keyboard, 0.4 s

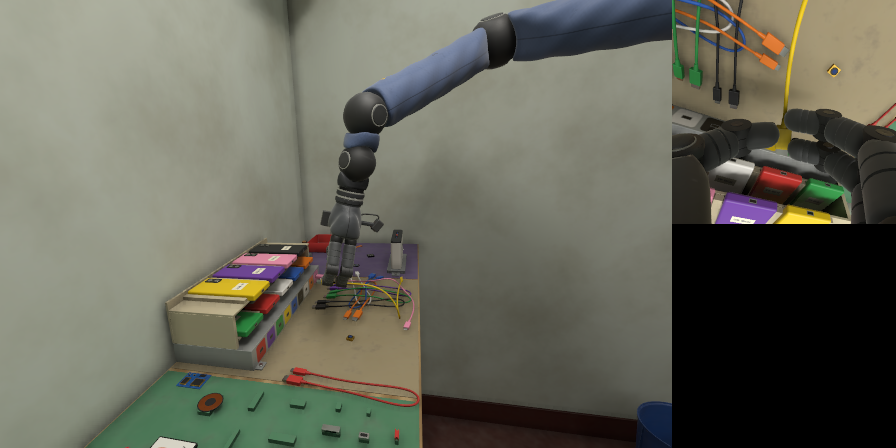R -25 293 684, -25 97 -2, 10 0 -99, 5, tips 0 -16 159, 15 9 161, -15 15 161. Base. Camera 1200, -1 23 97, 100 5 0

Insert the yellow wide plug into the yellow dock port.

> a39 f69 e15 l7 x5
